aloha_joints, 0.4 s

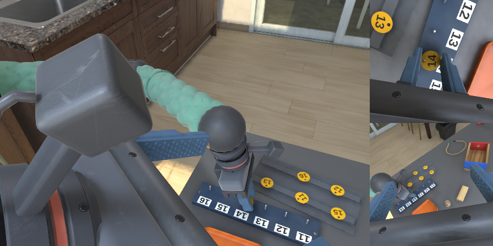R joints 14 76 48 128 -94 90 23, 499 -562 431, 89 12 -43, 13 -99 1, 110. L joints 78 -4 -73 90 -117 93 44, 688 -362 40, 24 -23 -95, -69 -72 0, 29. Torso joints 454. Camera 414 -665 611, 30 70 -65, 90 -43 -5
[1.364, -0.067, -1.279, 1.573, -2.035, 1.630, 0.772, 0.26, 0.238, 1.319, 0.836, 2.241, -1.636, 1.564, 0.399, 1.00, 0.454]

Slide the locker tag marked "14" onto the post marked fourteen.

[1.356, -0.066, -1.287, 1.574, -2.042, 1.622, 0.772, 0.18, 0.238, 1.319, 0.836, 2.241, -1.636, 1.564, 0.399, 1.00, 0.454]
